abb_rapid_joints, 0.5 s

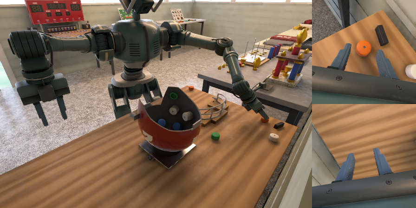R joints 110 61 -101 67 -84 100 -4, 503 -479 256, -1 -1 -100, -17 98 0, 41. L joints 84 39 -111 69 -133 72 109, 621 418 49, 35 61 -71, 87 -49 1, 54. Torso joints 321. Base. Camera 1020 -420 556, -75 41 -51, 48 88 0
T_ROB_R: MoveAbsJ [110.4,60.8,-101.3,67.4,-83.7,100.2,-3.8], vmax, fine, tool0;
T_ROB_R: g_MoveTo 40.5;
T_ROB_L: MoveAbsJ [84.0,38.7,-111.3,68.6,-132.8,72.4,109.2], vmax, fine, tool0;
T_ROB_L: g_MoveTo 53.7;
Set_torso [320.7];
Set_base [0.0,0.0,0.0];

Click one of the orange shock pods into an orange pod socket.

T_ROB_L: MoveAbsJ [80.4,36.6,-111.1,60.7,-133.0,67.1,107.3], vmax, fine, tool0;
Set_base [0.0,0.1,0.0];
